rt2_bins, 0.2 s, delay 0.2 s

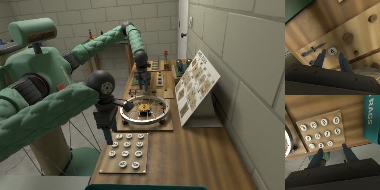R 582 -465 128, 0 0 -100, 1 -100 0, 62. L 641 85 38, 0 0 -100, 75 -66 0, 42. Base. Camera 780 -947 559, -13 87 -48, 99 10 -8

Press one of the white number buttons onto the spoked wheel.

0 128 128 128 128 128 128 111 128 128 123 128 128 128 158 128 128 128
